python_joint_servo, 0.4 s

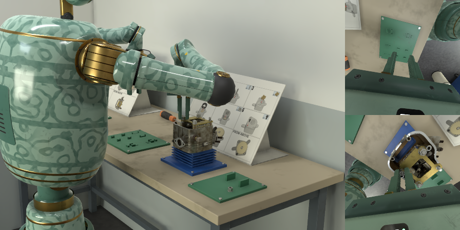R joints 81 33 -72 115 -147 130 158, 421 -120 174, 1 0 -100, 81 -59 1, 12. L joints 93 41 -80 123 133 -122 33, 394 149 212, 0 1 -100, -100 0 0, 30. Torso joints 317. Base. Camera -551 -1404 606, 57 78 -26, 81 -58 1
right.servo_j([1.406, 0.582, -1.263, 2.012, -2.566, 2.260, 2.756])
right.gripper.move(0.012)
left.servo_j([1.627, 0.717, -1.392, 2.143, 2.322, -2.130, 0.584])
left.gripper.move(0.030)
torso.move(0.317)
base.move(0.000, 0.000, 0.000)

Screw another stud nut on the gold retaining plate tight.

right.servo_j([1.370, 0.571, -1.222, 2.012, -2.622, 2.312, 2.977])
right.gripper.move(0.000)
